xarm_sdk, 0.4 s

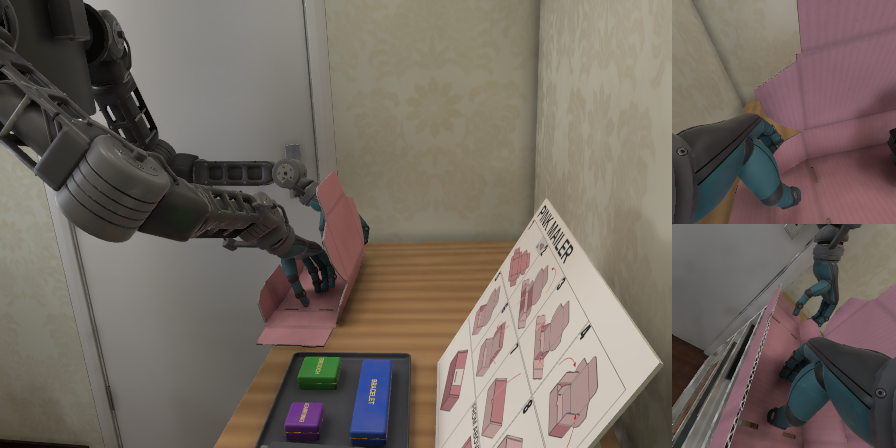R 467 45 839, 27 -11 -96, 45 89 2, 49, tips 15 14 125, 21 76 125, 4 79 125, -13 81 121. L 540 233 868, 8 -35 -93, -100 1 -9, 57, tips 15 -11 124, 21 -84 125, 4 -82 125, -12 -83 122. Base. Camera 535 -976 1283, -1 96 -28, 100 -1 -7
right.set_servo_cartesian([466.9, 45.1, 838.8, 178.9, 16.8, 153.2])
right.set_gripper_position(430)
right.move_thumb(15.2, 13.9, 124.9)
right.move_index(20.9, 75.8, 125.1)
right.move_middle(4.3, 79.1, 125.2)
right.move_ring(-12.6, 80.8, 121.2)
left.set_servo_cartesian([540.1, 233.0, 867.7, -174.2, -20.1, -92.8])
left.set_gripper_position(504)
left.move_thumb(14.8, -11.3, 123.8)
left.move_index(20.6, -83.9, 125.2)
left.move_middle(4.1, -82.4, 124.9)
left.move_ring(-12.2, -83.2, 121.7)
base.move(0.0, 0.0, 0.0)

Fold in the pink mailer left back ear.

right.set_servo_cartesian([465.1, 42.9, 827.5, 179.5, 16.9, 153.4])
right.set_gripper_position(474)
right.move_thumb(15.5, 16.8, 124.9)
right.move_index(24.0, 93.0, 125.2)
right.move_middle(4.3, 79.3, 125.2)
right.move_ring(-12.8, 81.2, 121.1)
left.set_servo_cartesian([522.4, 191.4, 874.3, -162.7, -22.6, -103.2])
left.set_gripper_position(251)
left.move_thumb(16.5, -36.9, 119.9)
left.move_index(20.2, -69.0, 123.7)
left.move_middle(4.1, -75.3, 123.9)
left.move_ring(-12.2, -77.2, 121.7)
base.move(0.1, 0.0, 0.0)
